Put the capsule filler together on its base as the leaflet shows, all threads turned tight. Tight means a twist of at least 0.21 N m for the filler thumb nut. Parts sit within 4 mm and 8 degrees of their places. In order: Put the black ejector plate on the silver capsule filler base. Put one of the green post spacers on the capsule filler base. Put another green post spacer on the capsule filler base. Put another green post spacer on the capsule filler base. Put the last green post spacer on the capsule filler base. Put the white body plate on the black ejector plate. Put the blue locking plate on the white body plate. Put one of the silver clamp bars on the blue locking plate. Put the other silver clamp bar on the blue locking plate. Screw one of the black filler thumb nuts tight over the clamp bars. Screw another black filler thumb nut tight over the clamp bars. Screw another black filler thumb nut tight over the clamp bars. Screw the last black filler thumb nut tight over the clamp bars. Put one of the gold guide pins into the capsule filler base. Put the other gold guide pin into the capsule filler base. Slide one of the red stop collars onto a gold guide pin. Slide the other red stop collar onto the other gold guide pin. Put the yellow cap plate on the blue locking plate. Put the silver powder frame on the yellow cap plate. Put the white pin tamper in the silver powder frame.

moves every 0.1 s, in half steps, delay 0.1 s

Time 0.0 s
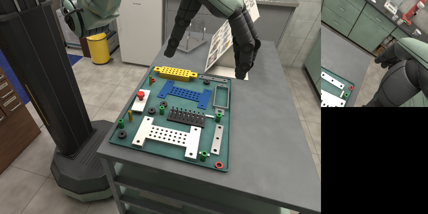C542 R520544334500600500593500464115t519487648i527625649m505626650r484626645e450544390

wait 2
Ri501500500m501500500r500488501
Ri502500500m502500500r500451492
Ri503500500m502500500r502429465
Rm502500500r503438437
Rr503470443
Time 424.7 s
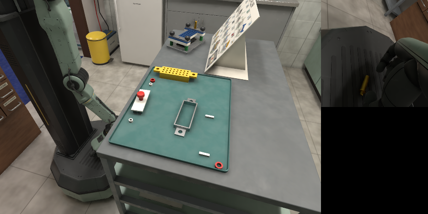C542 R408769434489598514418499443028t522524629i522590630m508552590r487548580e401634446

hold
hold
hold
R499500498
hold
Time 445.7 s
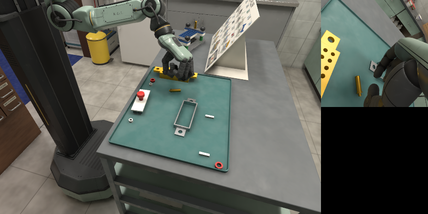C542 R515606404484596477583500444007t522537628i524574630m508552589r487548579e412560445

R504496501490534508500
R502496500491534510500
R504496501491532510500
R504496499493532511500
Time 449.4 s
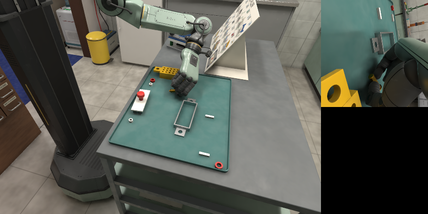C542 R516620404443582493512500401000t522543629i524570630m508553590r487548580e459545443

Rm500500496
Rt501506498m500500496r500500496
R500494502i501494498m500500496
R499482504500500500500m500500496r500500497
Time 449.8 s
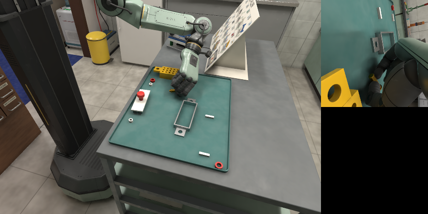C542 R516620404443582493512500401000t523543628i524570630m508553585r487548575e459545443

R501466513501500494500m500500496r500501497
R500452525501500488500t500503499i501497499m500500496r500501497
R501448539502500482500m500500497r500501497
R503454556504500474500t500504498m500501497r500501497
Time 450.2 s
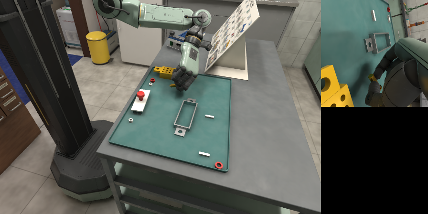C542 R516614407447585493512500401000t523543629i525569630m508553579r487549571e454548444

R504460569504500468500i500496498
R505464573505500464500t500505497i500495497r500501498
R504468575505500464500t501506497i501494497r500502499
R503472575507498465500t501507497i501493497m500500499
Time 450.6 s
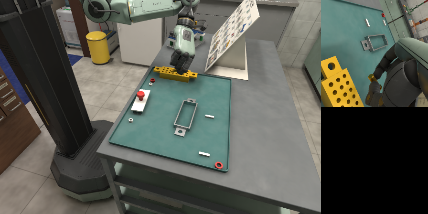C542 R518605421469595496513499401000t522543629i524569630m508554576r487550568e442554448

R503476575507498465500
R504478575507500463500
R504480575507500463500
R504482575507500465500
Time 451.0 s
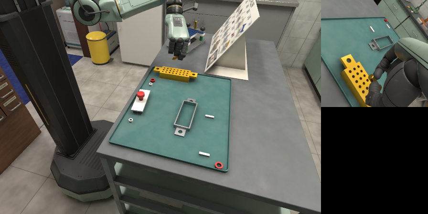C542 R520599438497600499514500401000t522543629i524569631m508554576r487552568e431557451

R505484573507500465500
R505486573507498463500
R505488573507498463500
R504490575507500463500
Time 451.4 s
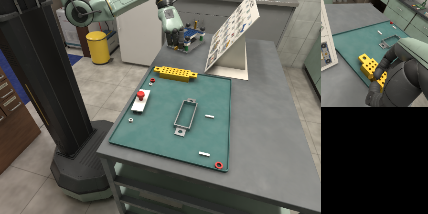C542 R522595454524597503514500401000t522543629i524569631m508554576r487552568e421559452

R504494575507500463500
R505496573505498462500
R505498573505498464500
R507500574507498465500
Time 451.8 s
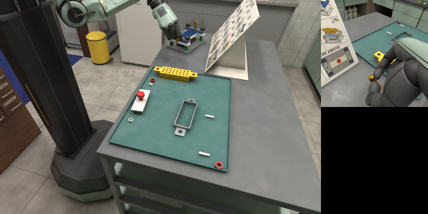C542 R525593471551586507514499401000t522543629i524569631m508554576r487552568e415560452

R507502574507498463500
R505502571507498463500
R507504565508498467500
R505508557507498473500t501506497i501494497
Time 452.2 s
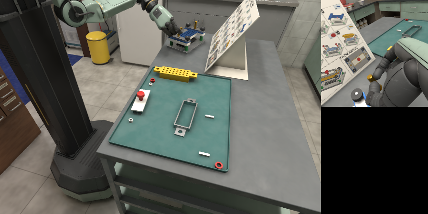C542 R527592487572568510515499401000t522545628i525566630m508554576r487552568e414560454

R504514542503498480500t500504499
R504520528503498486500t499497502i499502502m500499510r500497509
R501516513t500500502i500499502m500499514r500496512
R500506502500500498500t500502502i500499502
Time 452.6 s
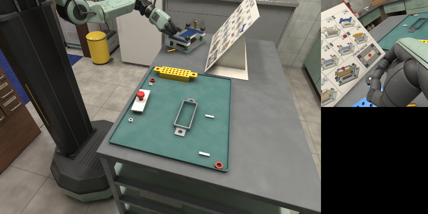C542 R529595497583555513516500401000t523548627i525564629m508553577r487551569e416559457

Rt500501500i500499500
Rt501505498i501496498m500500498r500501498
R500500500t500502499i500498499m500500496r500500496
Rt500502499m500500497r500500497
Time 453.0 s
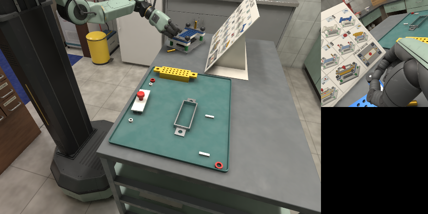C542 R528595497583554513516500401000t522548628i525564630m508553589r487548579e416559457

Rt500498500i500502500r500499500
Rt500493500i499508500m499500502r500500503
Rt500489501i499511500m499500503
Rt500491500r500501503
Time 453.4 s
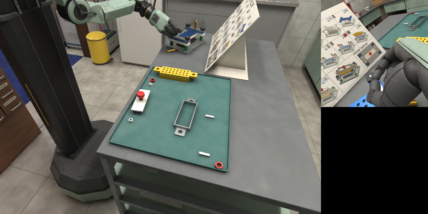C542 R529596497583554513516500401000t522546628i525566630m508553586r487548577e416559457

Ri499505500m500500502
Rr500500501
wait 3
Ri500501501
Rt500495506i498506508
Rt500485516i496522518
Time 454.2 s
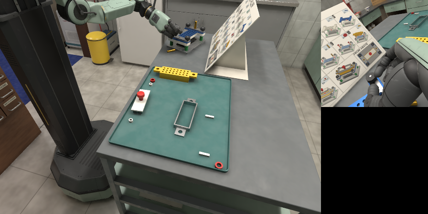C542 R529596497583554513516500401007t522537628i524575631m508553589r487548580e416559457

Rt501467520i496539517
Rt498458514i498541509
Rt499470505i500525501
Rt498482498i501512498
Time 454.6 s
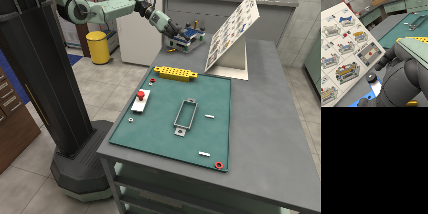C542 R529596497583554513516500401058t522506650i519613650m508553589r487548580e416559457

Rt498492498
hold
hold
hold
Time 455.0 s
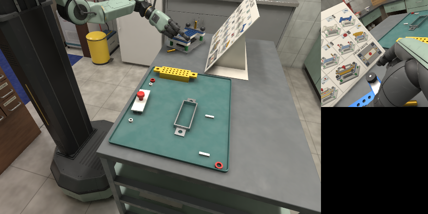C542 R529596497583554513516500401081t519487647i520621650m508553589r487548580e416559457

hold
R495488497500498502500t500507501i499498500
R489476493499496504500t500511501i499495500
R480476489498492508500t500513501i499492500
R473484485497488512500t500511500i500494499
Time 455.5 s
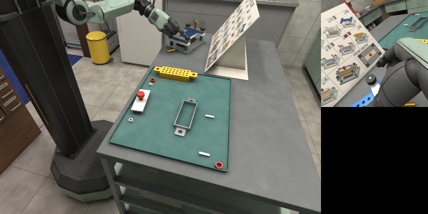C542 R527593497582556514517500401072t519493648i519616651m508553589r487548580e415560456

R465494481496484516500t500511500
R464500479496482516500t500511500i500495499
R467510482497484514500t500511500i500493499
R473522485497486512500t500511500i500491500
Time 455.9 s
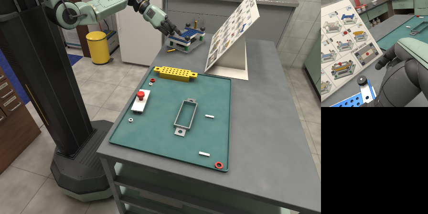C542 R520591493573564521528500404055t519507648i519609650m508553589r487548580e407560448

R480538489496490509500t500511500i500490500
R487548493497494505500t500510500i500489500
R491544496499496504500t500509500i500489500
R495530497t500509500i500489500
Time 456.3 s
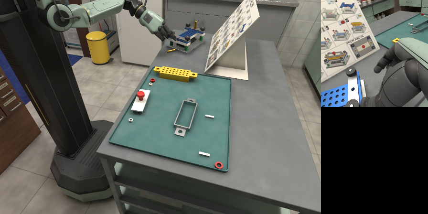C542 R515599491567570525536499407036t519520649i519597650m508553589r487548580e403560443

R498514500t500509500i500489500
R500504500t500509500i501488500
Rt501500500i500497500
R500500500t501511497i502487497m500500498r500500497
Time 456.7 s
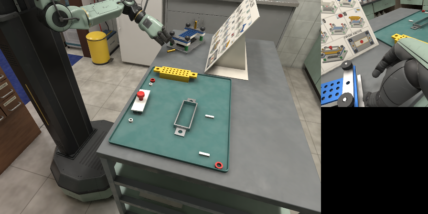C542 R514603491566570526537500407019t519530649i520583650m508552589r487548580e402560442

Rt500499500i500498500m500500501r500500499
Rt500502500i500497500m500500501
Rt500499501i500501501m500500501r500500501
Rt501514496i502486496m500500497r500500498
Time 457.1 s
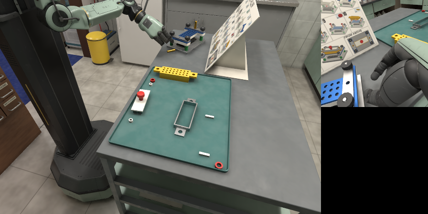C542 R514603491566571526537500407012t520534648i521578650m508552589r487548579e402560442

R500502500t500499500i500501500m500500501r500500501
R500518500t500501500i499500500m500500501r500500501
R500536502t500505499i500497499m500500499r500500499
R500550502t500496501i500504501m500501500r500500501
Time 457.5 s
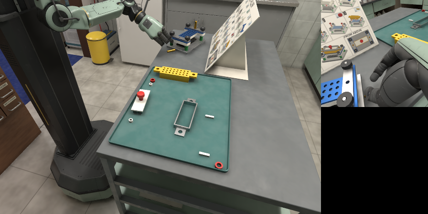C542 R514605491566571526537500407007t520537647i521574649m508552589r487548579e402560443

R500556502t499497501i499504501m500500501
R500548500500500502500i499507502m500500502
R500534500t500498501
R499518498
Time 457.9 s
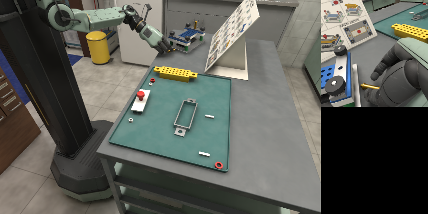C542 R514616491566571526537500407010t519535648i521577650m508553590r487548580e404560444

hold
Rt498499500
R500504500t497499500
Rt497501500i499500500
Rt498504500i500496500
hold
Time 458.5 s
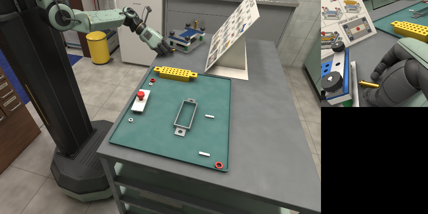C542 R514618491566571526537500407010t522535648i521577650m508553590r487548580e404560444

Rt498505500
Rt498505500i501496500
Ri500496500
Rt497505499i500496500
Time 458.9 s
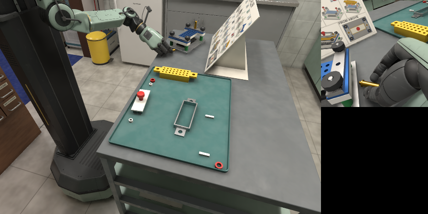C542 R514618491566571526537500407005t522539649i521573650m508553590r487548580e404560444

Rt497506499i500496500
Ri500496500
Rt498499500i501495500
Rt498504498i501496498m500500499r500500499
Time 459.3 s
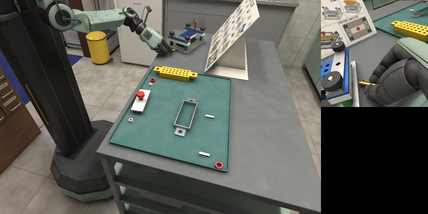C542 R514618491566571526537500407000t522543649i521569650m508553590r487548580e404560444

Rt499510496i502491496m500500496r500500497
Rt499516495i502487495r500500496
Rm500500496
Rm500500496r500500496
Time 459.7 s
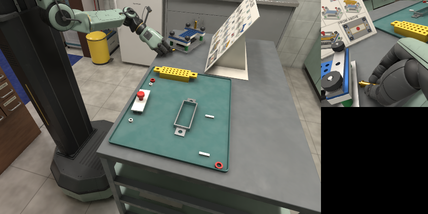C542 R514618491566571526537500407000t522544648i522567649m508553587r487548577e404560444

Ri502488495m500500496
Rm500500496r500500497
Rm500500496r500501497
hold
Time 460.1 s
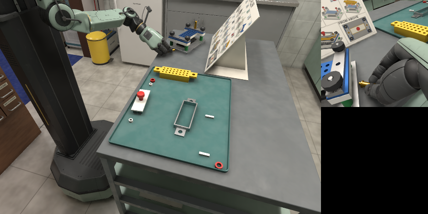C542 R514618491566571526537500407000t522544648i522567649m508553582r487548573e404560444

Rm500500496r500501497
R499498498
R499490498m500501497r500501497
R497484497
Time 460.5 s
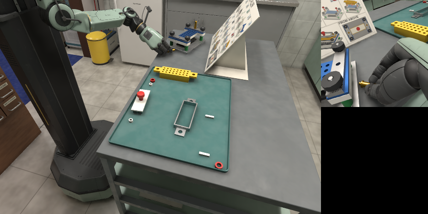C542 R514617491566571526537500407000t522545648i522566649m508553578r487550570e404560444

R497482497t499506498i501494498r500501498
R496480499t500506498r500501499
R498480500t499495502i499507503m500499510r500498508
R498488500t499499502i499503502m500499513r500498512
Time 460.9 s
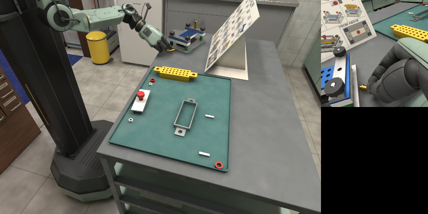C542 R513614491565571526537500407000t521549647i523563648m508554576r487551568e403560443

Rt499501502i500500502r500498511
Rt499504500i500496500
Rt500502499
R500494500t500509497i501491497m500500499r500500498
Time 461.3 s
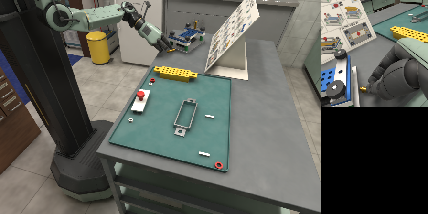C542 R513612491565571526537500407000t520548649i522566651m508553589r487548580e403560443

R500484500t500508498i501492498m500500496r500500496
R500484500t500505499i501495499
R500492500m500500496r500500496
Ri501496499m500500497r500501497
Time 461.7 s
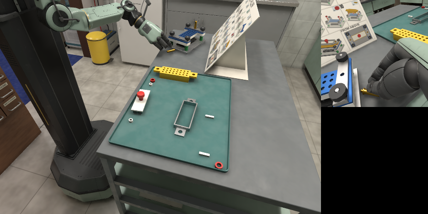C542 R513610491565571526537500407000t519550649i522564651m508553586r487548576e402560443

R500500500m500500498r500501499
Rt500504499m500499500
Ri500497499m500500501r500500501
Rt500503499m500500502r500500501
Rr500500502
Rt500501499i500501500
Rt500488502i499515503m500500501
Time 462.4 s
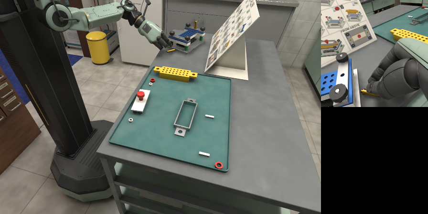C542 R513610491565571526537500407000t519549649i522564651m508553585r487549575e402560442

Rt500475503i498534503m500500502r500499501
Rt500450501i498549499m500500504r500499502
Rt501451498i499546495r500499503
hold
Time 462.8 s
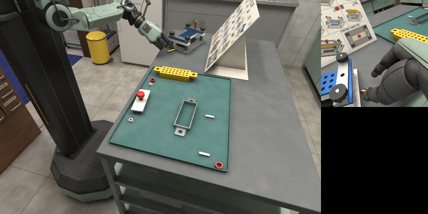C542 R513610491565571526537500407030t519525652i520596654m508553587r487549577e402560442

Rt501481496
Rt500492498
hold
R500492500500500502500t500506501i500496501
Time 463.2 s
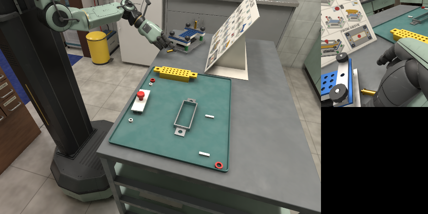C542 R513610491565571526537500407081t520488648i520624649m508553589r487548579e402560442

R500480500499500506500t500510501i500493501
R502476500496500509500t500513501i500490501
R504482501494500515500t499512500i499492499
R504488501493500521500t499511500
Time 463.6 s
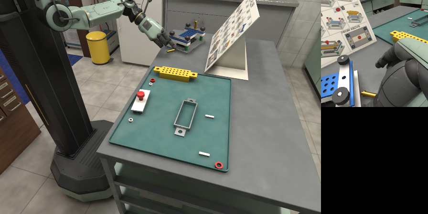C542 R513606491563574525537500407068t520497649i520615651m508553589r487548579e403560443

R504490501489498528500t500510499i500494499
R506490501486498532500t500510495i500493500
R505492503486500534500t501511488i500490497
R505494503486500534500t501511483i500489490
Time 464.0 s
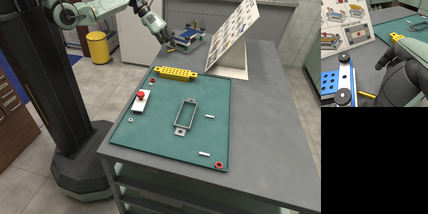C542 R513604491547586519538500407050t520511648i519606650m508553589r487548579e408560449

R508492502486498534500t501506488i501490485
R508492502486498534500t502505491i503491484
R506494501486500532500t502507496i503491490
R505494503489500530500t501510497i502491495
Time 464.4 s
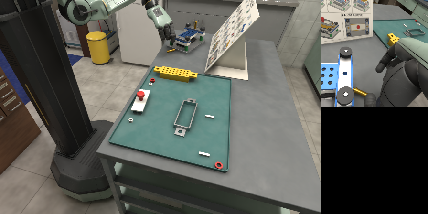C542 R514603491523597510538500408032t521521632i521592635m508553589r487548579e419559457

R503496503490500526500t500510499i501490499
R504504501491498520500i501490500
R502514500495498513500i500495500
R500524500496500507500t500503500i500496500
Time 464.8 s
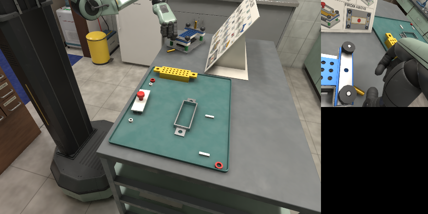C542 R514603491504600502539500408015t522532629i523580631m508553589r487548579e428556464

R500528500497500503500t500499499i500498499
R502522500500500502500t501503498i502491497m500500498r500501498
R500510500t500499500i500499500m500500501r500500501
Rt500503501m500500501r500500501
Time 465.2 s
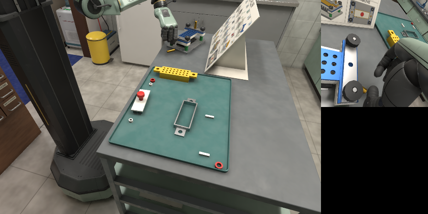C542 R514609491500600500539500408011t522534628i524575630m508553589r487548579e430556465

Rt500504499i500498500m499500500r500499500
R500500500t500501500i500501501m499500500r499500500
R500510500500498500500t500501500r499500500
R502526500500494500500m500500501r500500501
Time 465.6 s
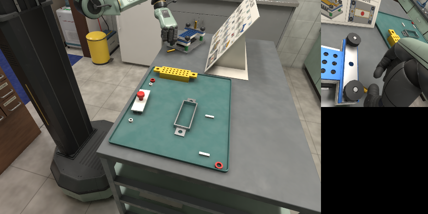C542 R514609491500600500539500408006t522538628i524573630m508553589r487548579e430556465

R502542499500492500500
R500550498500492498500
R500546498500492498500
R500534500
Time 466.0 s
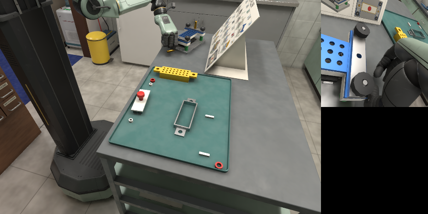C542 R514617491500600500543500410007t522537629i524575631m508553590r487548580e429556464

R500520500
hold
hold
hold
